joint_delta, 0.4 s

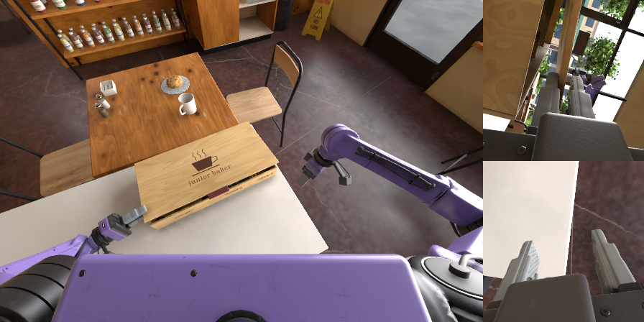R joints 41 66 122 121 -75 -101 42, 399 -234 164, -5 13 -99, 63 -76 -13, 60. L joints 126 105 -10 94 41 -79 -41, 291 345 114, 59 -81 -3, 12 5 99, 14. Torso joints 838. Base. Head 0 60. Camera 117 0 777, 50 0 -87, 0 -100 0

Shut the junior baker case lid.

R500501500501500501500500 L559545464462460484498499 B500500500 E500499
